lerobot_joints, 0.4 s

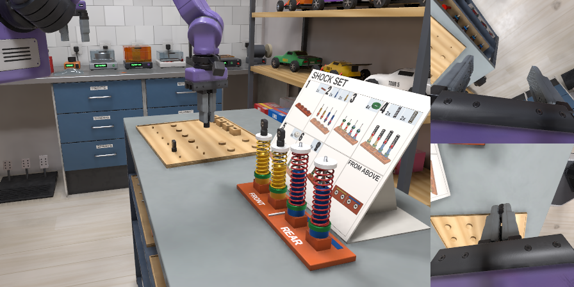R joints 143 6 -42 124 53 -36 -129, 326 -475 982, 1 1 -100, -87 49 0, 8. L joints 155 13 23 102 -4 -72 48, 490 166 1153, 0 0 -100, 0 100 0, 94. Torso joints 838. Base. Camera -474 -966 1220, 82 48 -31, 50 -86 0
{"right_j1.pos": 142.7, "right_j2.pos": 6.1, "right_j3.pos": -42.3, "right_j4.pos": 123.7, "right_j5.pos": 52.6, "right_j6.pos": -36.0, "right_j7.pos": -128.6, "right_grip.pos": 9, "left_j1.pos": 155.0, "left_j2.pos": 13.3, "left_j3.pos": 23.0, "left_j4.pos": 101.8, "left_j5.pos": -4.1, "left_j6.pos": -72.0, "left_j7.pos": 48.5, "left_grip.pos": 100, "t1.pos": 837.6, "forward.pos": 0.0, "left.pos": 0.0, "turn_left.pos": 0.0}

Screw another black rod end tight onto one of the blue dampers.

{"right_j1.pos": 146.6, "right_j2.pos": 15.2, "right_j3.pos": -57.3, "right_j4.pos": 115.0, "right_j5.pos": 45.6, "right_j6.pos": -45.2, "right_j7.pos": -138.4, "right_grip.pos": 0, "left_j1.pos": 155.1, "left_j2.pos": 13.4, "left_j3.pos": 23.0, "left_j4.pos": 101.8, "left_j5.pos": -4.0, "left_j6.pos": -72.1, "left_j7.pos": 48.5, "left_grip.pos": 100, "t1.pos": 836.9, "forward.pos": -0.3, "left.pos": 0.0, "turn_left.pos": 0.0}
